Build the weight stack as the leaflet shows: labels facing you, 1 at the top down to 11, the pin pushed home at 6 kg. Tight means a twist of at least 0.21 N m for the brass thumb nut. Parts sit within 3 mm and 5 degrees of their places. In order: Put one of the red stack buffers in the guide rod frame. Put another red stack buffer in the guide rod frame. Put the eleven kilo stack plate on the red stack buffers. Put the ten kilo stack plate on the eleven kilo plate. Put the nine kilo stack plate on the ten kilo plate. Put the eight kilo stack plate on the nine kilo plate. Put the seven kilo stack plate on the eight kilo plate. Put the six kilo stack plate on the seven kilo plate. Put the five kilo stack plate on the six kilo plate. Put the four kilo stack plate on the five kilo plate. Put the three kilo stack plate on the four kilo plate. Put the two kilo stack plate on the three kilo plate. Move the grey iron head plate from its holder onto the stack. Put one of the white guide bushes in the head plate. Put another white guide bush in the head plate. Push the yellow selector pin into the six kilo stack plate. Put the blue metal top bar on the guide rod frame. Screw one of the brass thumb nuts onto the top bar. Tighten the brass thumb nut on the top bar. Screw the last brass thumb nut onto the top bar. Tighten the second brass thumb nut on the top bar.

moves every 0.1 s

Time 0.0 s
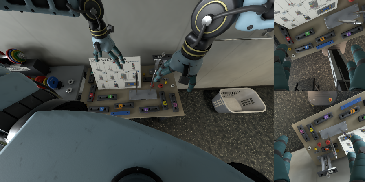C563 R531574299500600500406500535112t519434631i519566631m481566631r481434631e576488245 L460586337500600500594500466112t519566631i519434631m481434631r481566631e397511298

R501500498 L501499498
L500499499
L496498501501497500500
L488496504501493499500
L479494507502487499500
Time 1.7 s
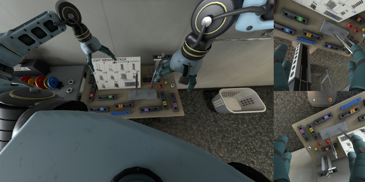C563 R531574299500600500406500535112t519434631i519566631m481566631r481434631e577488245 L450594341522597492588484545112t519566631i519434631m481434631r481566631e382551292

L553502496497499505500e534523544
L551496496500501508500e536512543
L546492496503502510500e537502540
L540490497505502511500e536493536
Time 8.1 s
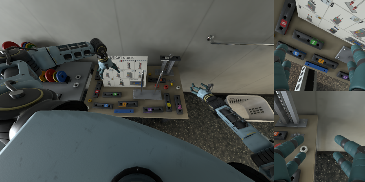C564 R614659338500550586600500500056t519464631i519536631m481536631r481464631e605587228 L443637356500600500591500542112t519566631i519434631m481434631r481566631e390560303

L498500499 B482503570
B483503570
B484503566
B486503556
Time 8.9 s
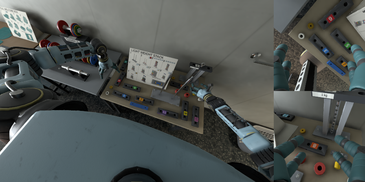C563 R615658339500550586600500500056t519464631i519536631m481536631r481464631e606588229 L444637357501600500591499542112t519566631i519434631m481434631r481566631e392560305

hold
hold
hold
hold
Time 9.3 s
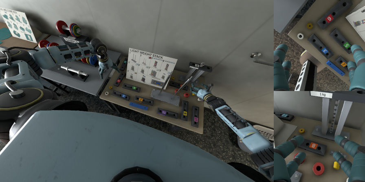C563 R614659338500550586600500500056t519464631i519536631m481536631r481464631e605587228 L444637356500600500591500542112t519566631i519434631m481434631r481566631e391560304

hold
hold
hold
hold
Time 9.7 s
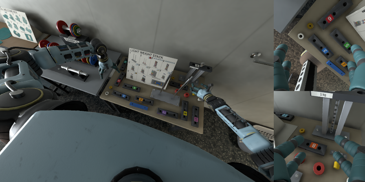C563 R615659338500550586600500500056t519464631i519536631m481536631r481464631e606587228 L444637357500600500591500542112t519566631i519434631m481434631r481566631e391560304

hold
hold
R499502499 L500502499
R500508499e500509502 L500509499e501510501
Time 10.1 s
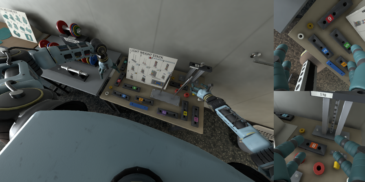C563 R615659339500550586600500500056t519464631i519536631m481536631r481464631e606588228 L444637357500600500591500542112t519566631i519434631m481434631r481566631e392560304

R500517499e500518502 L500518499e501519501
R500526499e499526502 L500526499e501527501
R499531499e497529504 L500531499e502529501
R499531499e497528504 L500530499e502528501
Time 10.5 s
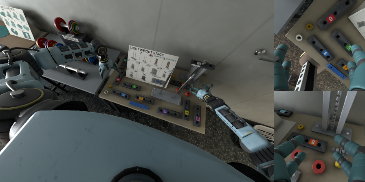C563 R614660339500550586600500500056t519464631i519536631m481536631r481464631e605587229 L444638357500600500591500542112t519566631i519434631m481434631r481566631e392560304

R499528499e499527503 L500528499e501527501
R500526499e500527501 L499526498e501527501
R500526499e500528501 L500527498e501528501
R500526499e500527501 L500526499e501528501
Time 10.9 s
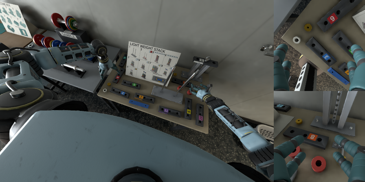C563 R615660339500550586600500500056t519464631i519536631m481536631r481464631e605587229 L444639357500600500591500542112t519566631i519434631m481434631r481566631e392560304

R500525499e501526501 L500525499e501528501
R500520499e503524499 L500520499e500526500
R500512499e503517498 L500513499e500518500
L500505499
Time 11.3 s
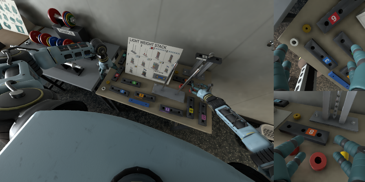C563 R615659339500550586600500500056t519464631i519536631m481536631r481464631e605587228 L444637357500600500591500542112t519566631i519434631m481434631r481566631e392560304

hold
hold
hold
R498509499
R497516500
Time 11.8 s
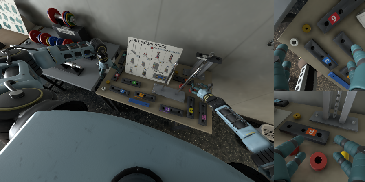C563 R615659339500550586600500500056t519464631i519536631m481536631r481464631e605588228 L444637357500600500591500542112t519566631i519434631m481434631r481566631e392560304

R497522500
R497523500
R498522499
R499518499
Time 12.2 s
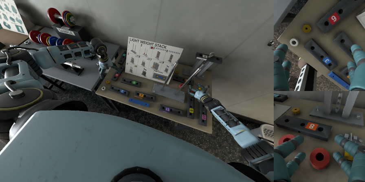C563 R614666339500550586600500500056t519464631i519536631m481536631r481464631e601592232 L444637357500600500591500542112t519566631i519434631m481434631r481566631e392560304

R499512499
hold
hold
hold
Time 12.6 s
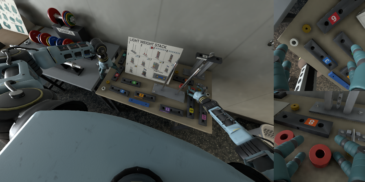C563 R614670339500550586600500500056t519464631i519536631m481536631r481464631e599593234 L444637357500600500591500542112t519566631i519434631m481434631r481566631e392560304

hold
Rt500510500i500490500m500490500r500510500
Rt500509499i500487498m500487498r500513498
Rt500504500i500496500m500496500r500504500
Rt500502500i500497500m500497500r500502500
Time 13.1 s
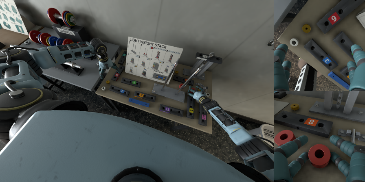C563 R614670339500550586600500500040t519471631i519527631m481528631r481472631e599593234 L444637357500600500591500542112t519566631i519434631m481434631r481566631e392560304

Rt500513497i500482495m500481495r500519495
Rt500525492i500465486m500465486r500535486
Rt500527489i500462481m500461480r500540480
R500499499t500491503i500512504m500501501r500500501
